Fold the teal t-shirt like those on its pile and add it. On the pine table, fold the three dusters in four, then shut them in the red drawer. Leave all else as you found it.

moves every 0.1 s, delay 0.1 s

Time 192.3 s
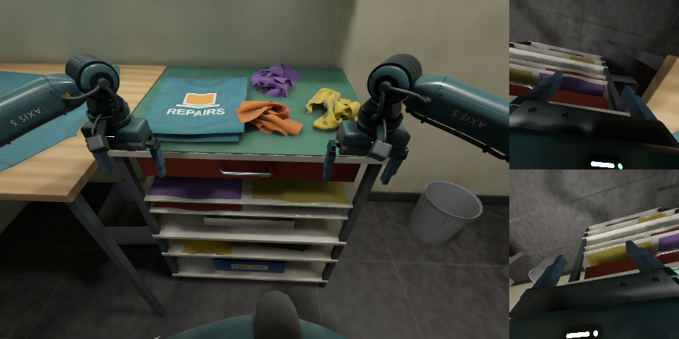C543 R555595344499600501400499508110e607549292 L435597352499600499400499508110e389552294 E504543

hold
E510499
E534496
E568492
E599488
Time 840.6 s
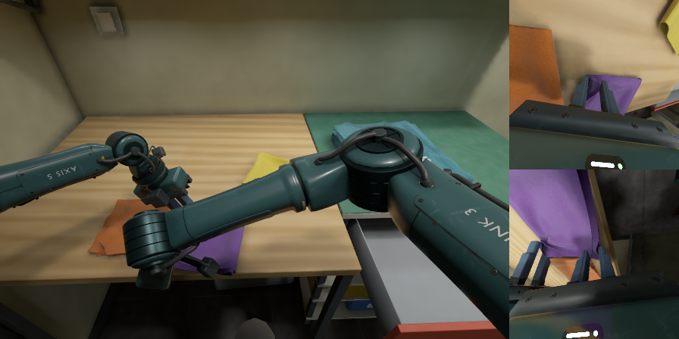C540 R457618320479591537490535407018e539548311 L461619351537593503593463490022e393558293 E500540

R499500488493500500500 L492499501501500507500
R499500488494500500500 L491499501500499507500
R499500490495500500500 L493499500500500505500
R500500494 L496500500500500503500
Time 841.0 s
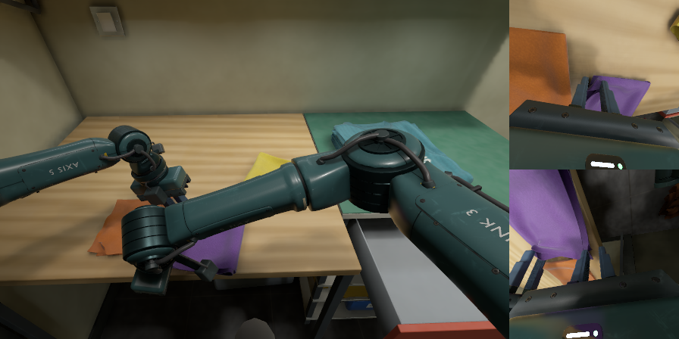C540 R456618315479594528490526404018e540549311 L457618352527596503596474490022e394556294 E500540

R500500498499500500500
R500500499 L499500500
hold
hold
R502497500499503500500 L500497500500501501500
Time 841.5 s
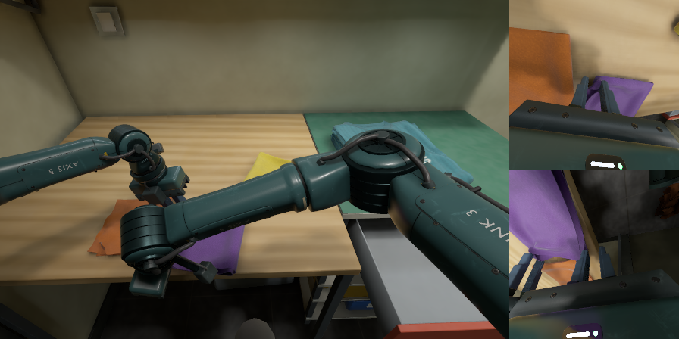C540 R456618314478594526490524404018e540549311 L456619352525597503596475491022e394555294 E500540

R505492499498506501504 L499493500501501502503
R510486498497511503500 L497487499501501502500
R513481497496515504503 L495482499500502503500
R515480497495517504500 L495481499500502504500
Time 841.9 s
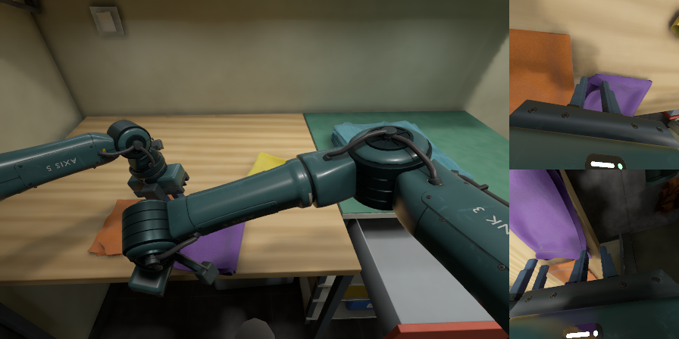C540 R459615314479594525480521404022e542548311 L456615352523597504597478489025e393553294 E500540

R516483498495518504500 L497484499500503504504
R517488499495518504500 L498488499500504503500
R518491500495518504500e520503502 L499491499501505501500
R519493500496518504500e519506501 L499493500501505500500
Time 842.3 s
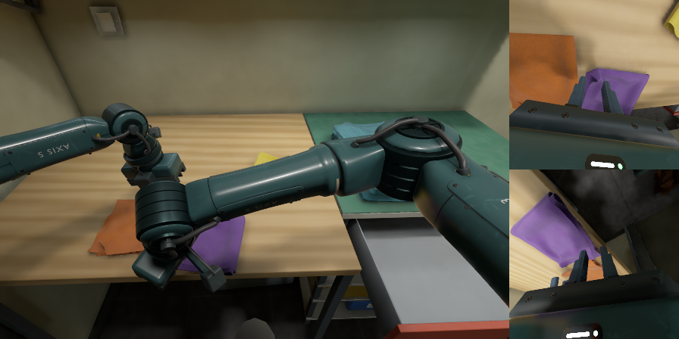C540 R466607313479595524454512412024e550546313 L454608351518598503597483484029e393550295 E500540

R519493501496517504503e521502501 L499493500500506500503
R520493501496517504500e519502500 L499493500500506501500
R521493502496518504500e521501500 L499493499501506501500
R521494501496518504500e521502499 L499494499501506500500
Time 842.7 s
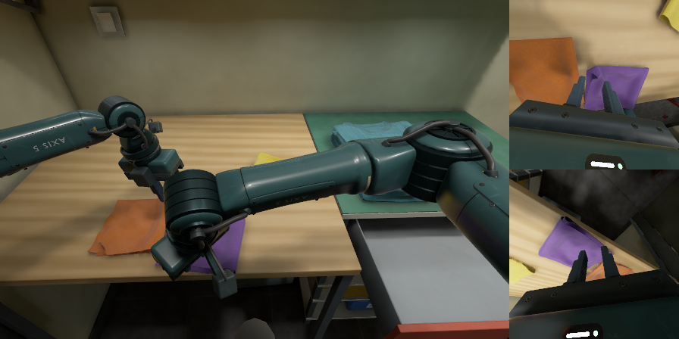C540 R475604313480595523431503427027e559548313 L453605351517598503596484476032e393548295 E500540

R521495501496517504500 L499494499501506500503
R522495502495517504500 L500494500501506500500
R523495502495517504503 L500495500500506500500
R522495502496518504500 L499495499500506500500
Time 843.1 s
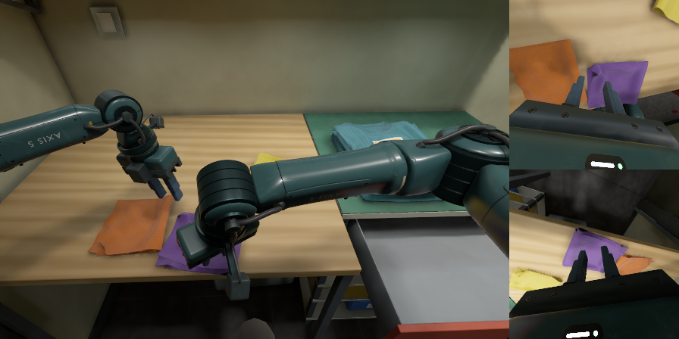C540 R484601314480595522414494449027e569549312 L453602351518598503593484466035e392547295 E500540

R522496503496518503500 L499496499501506500503
R523496503496518503500 L499496499501506500500
R523497502496518504500 L500497499500505501500
R523497502496518504500 L500497499500506501500
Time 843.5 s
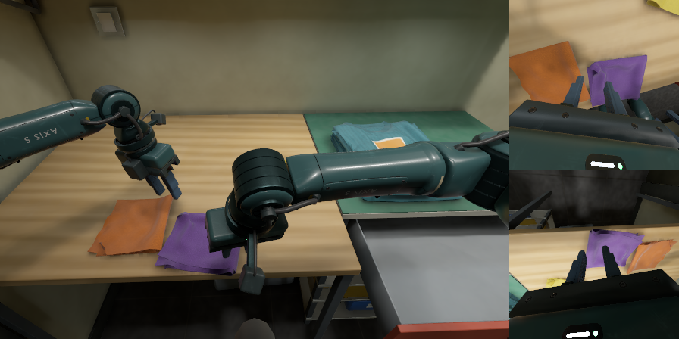C540 R495599315480596522404486475030e579550310 L453600350518598502589485458038e392547294 E500540

R522497503496517504503 L500498499501506500504
R522498503495517504500 L500498499501506500500
R522499503495518504500 L500498499501506500500
R521499503496518504500 L500498500501506500500
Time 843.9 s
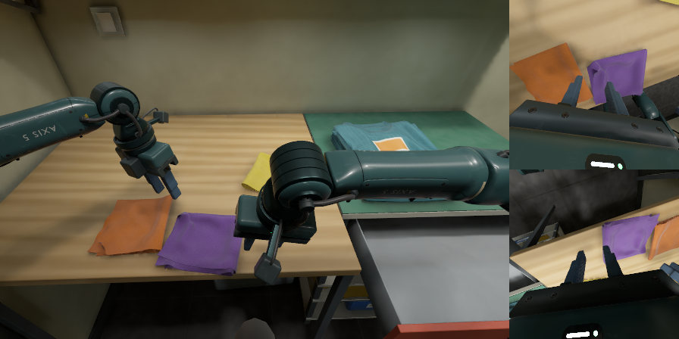C540 R505598316480596521402479503033e590551306 L453599350517598501585486450042e392546295 E500540

R520499503496518504500 L500499499500506500503
R520499502495517504500 L500500499500506500500
R520500502493517504503 L500500499501506500500
R519501502492516504500 L501500498502507500500
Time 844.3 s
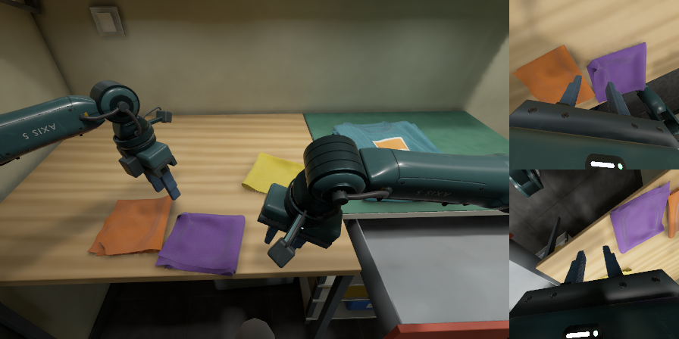C540 R514597317479596520409474531033e599552300 L453599350517598500580486442045e392546295 E500540

R519500502492516504500 L502500497502507500503
R519500502493516504500 L503500497501507500500
R519501503493516504500 L503500497501507499500
R519501503492516504500 L504501497501507499500
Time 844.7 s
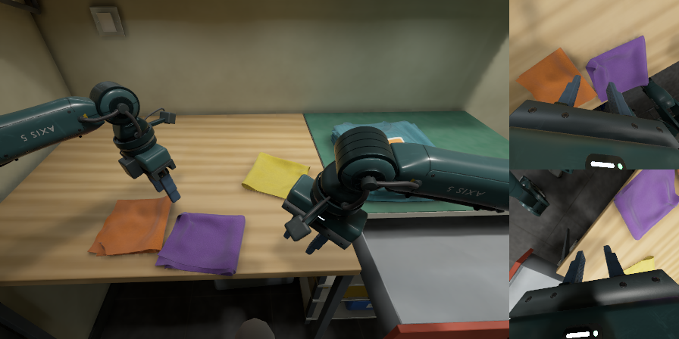C540 R523597318477596514421473556036e607553294 L453599349517598501573487433048e392546294 E500540

R519500503492517504500 L504501496501507500503
R518500503492517504503 L504500495502507500500
R518501503492516504500 L505500495502507500500
R518501503492516504500 L505501496501507499500
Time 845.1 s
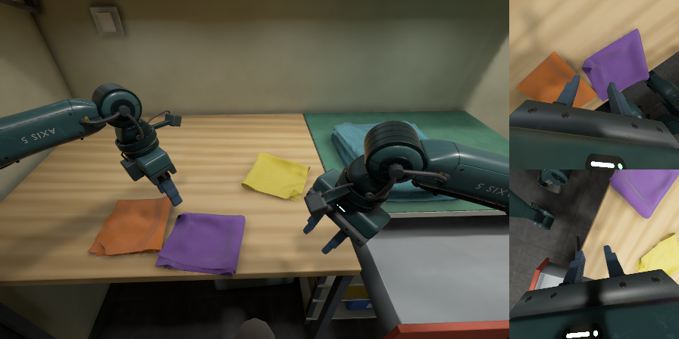C540 R531598319474596508441477577037e614554287 L455599347518598501565488425051e392547294 E500540

R518501503492516504500 L506501496501507499504
R517500503492516504500 L506501495501507500500
R517500503492516504503 L506500495501507500500
R517501503492516504500 L506501495501507500500
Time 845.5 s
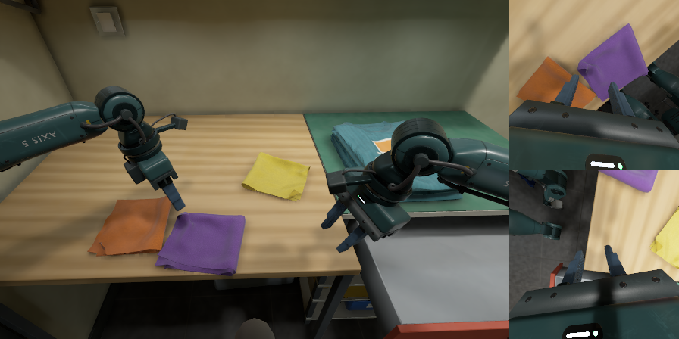C540 R539598320469595504463484592039e620553281 L458599345519598501557489418055e392547294 E500540

R516501503493517504500 L507501495502507499503
R516501504492517504500 L507501496502507499500
R515501504492516504500 L506500496501507500500e502497502
R515501504492516504500 L507501496501507500500
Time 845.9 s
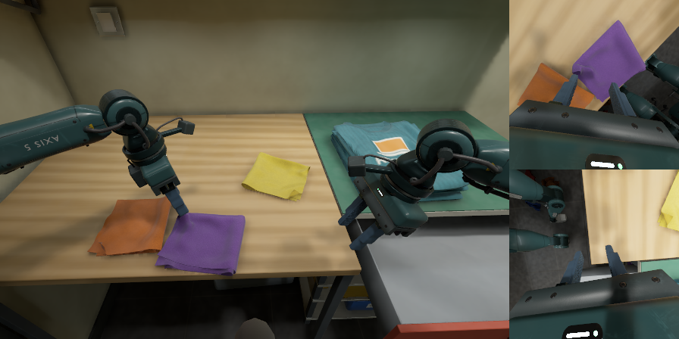C540 R547598322463593501489495599042e624553274 L461600343520598501547491412058e392548294 E500540

R515500503492516504503 L507501496502507499500
R514501503492516504500 L506502496501507499500
R513501502491516504500 L506501497501506500504
R513502502491515504500 L507501497501506500500
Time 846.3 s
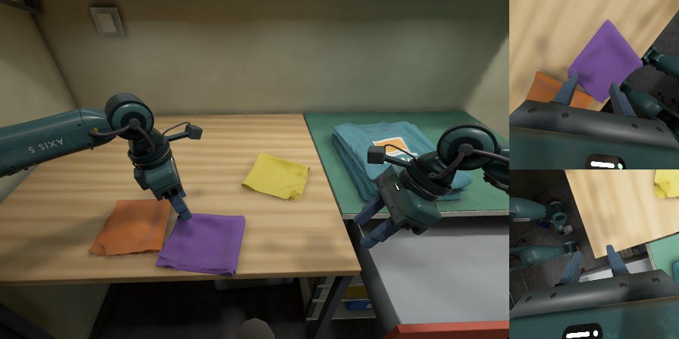C540 R553599323457590499514507599045e627552269 L464600341521598500537492407058e393548295 E500540

R513502502490515504500 L507502497501506500500
R513502503489515503500 L508503497501505499500
R512502503489515503500 L508503497501505499500
R511503502490515503500 L508503497501505500500
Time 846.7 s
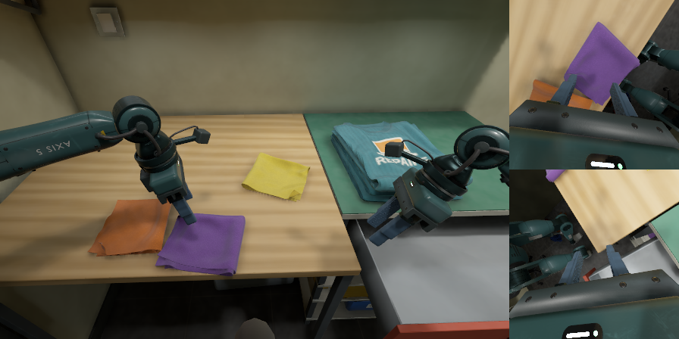C540 R559600324451587496536524590045e629552266 L467601339521598500529494404062e394548296 E500540

R512504502490515503503 L509504497501505500503
R512504503489515504500 L509505497501505499500
R511504503489514504500 L508505497501505499500
R511505502490514503500 L509505498501506500500
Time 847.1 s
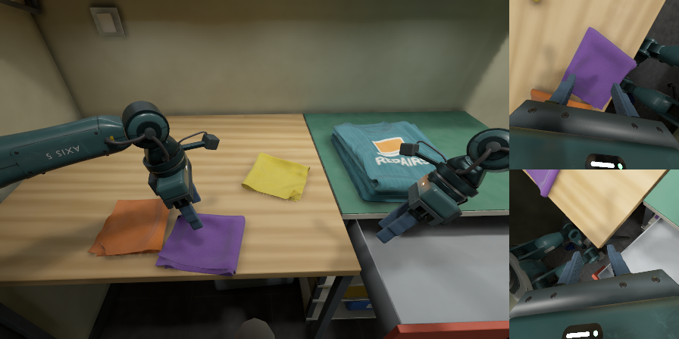C540 R564601325445583494553540575048e630552263 L471603338522598500521495402065e396549297 E500540

R511505502490515503500 L510506498502506500500
R511506503489515503500 L510506498502505499500
R510506503489515503500 L510506497501505499503
R510506502489515504500 L510506497501505500500
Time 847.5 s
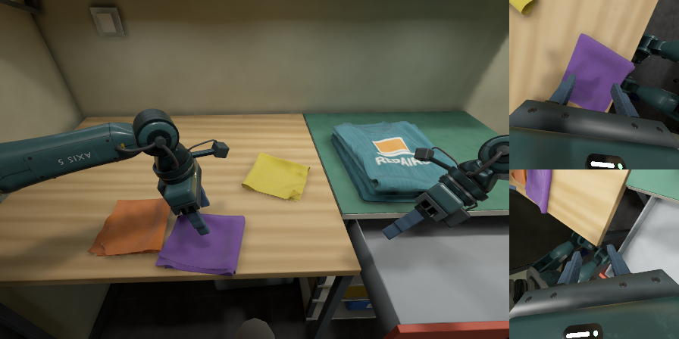C540 R569603326440579494565554553048e630552261 L475605337523597500513497401065e398551299 E500540

R510506502490515504500 L510506498501505500500
R509506503490515503500 L511507498501505499500
R509506503489515503503 L511507497501505499504
R509507503489515503500 L511507497501506500500
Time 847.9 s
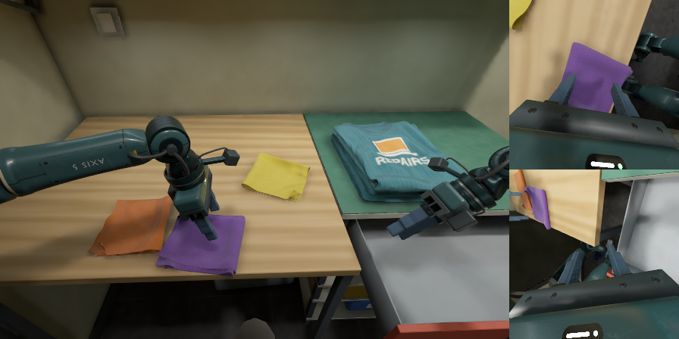C540 R574606327434575496572564527048e631553259 L480608336523597500505499400068e401553300 E500540

R509506503490514503500 L510507498501506500500
R506505502493510502500 L508505499
R503503501496506502500 L504503499501502499500
R501501501498503501500 L502502499
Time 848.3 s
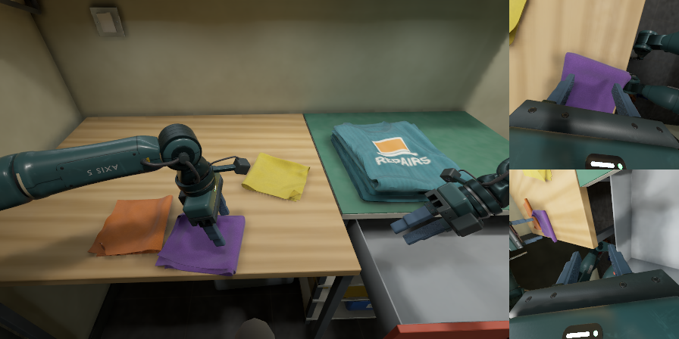C540 R577609328430571499571570503051e631553258 L484611335523597499497500400069e404554302 E500540

L501501500500500500500
R500500500
L500499500
hold
